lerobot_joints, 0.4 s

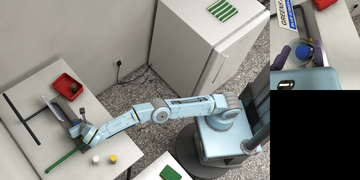R joints -3 71 31 33 127 -95 121, 831 -6 113, 34 -70 -62, -90 -44 1, 67. Torso joints 460. Base. Camera 707 643 1583, -11 -48 -87, -99 13 5
{"j1.pos": -3.0, "j2.pos": 71.0, "j3.pos": 30.7, "j4.pos": 32.7, "j5.pos": 126.9, "j6.pos": -94.7, "j7.pos": 121.4, "grip.pos": 94, "t1.pos": 460.4, "forward.pos": 0.0, "left.pos": 0.0, "turn_left.pos": 0.0}

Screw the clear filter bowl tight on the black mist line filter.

{"j1.pos": 6.5, "j2.pos": 62.1, "j3.pos": 35.1, "j4.pos": 56.6, "j5.pos": 110.9, "j6.pos": -72.3, "j7.pos": 113.2, "grip.pos": 94, "t1.pos": 460.8, "forward.pos": 0.0, "left.pos": 0.0, "turn_left.pos": 0.0}
